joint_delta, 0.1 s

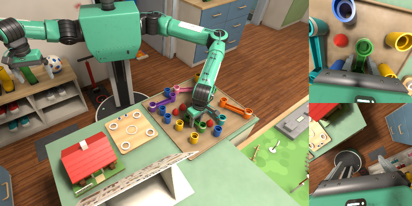R joints 140 67 -118 118 -65 98 -132, 451 -352 1071, 0 0 -100, 0 -100 0, 110. L joints 86 51 -98 88 88 -79 58, 641 343 791, 0 0 -100, 35 -94 -1, 43. Torso joints 533. Base. Camera 1192 1 1561, -68 15 -71, 23 97 -1

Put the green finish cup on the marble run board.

L496498500498498504500469
